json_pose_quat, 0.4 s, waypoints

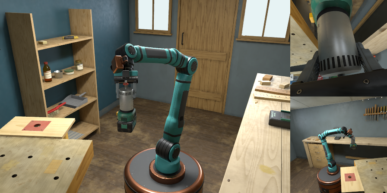R 374 -364 1199, 63 -17 -76, 27 96 0, 65. Camera 1428 -619 1630, -88 29 -37, 31 95 0
{"arm": {"position": [0.374, -0.364, 1.199], "rotation": [0.345, 0.126, 0.929, -0.047], "gripper": 0.065}}

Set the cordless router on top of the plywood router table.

{"arm": {"position": [0.266, -0.508, 1.202], "rotation": [0.333, 0.290, 0.891, -0.109], "gripper": 0.055}}
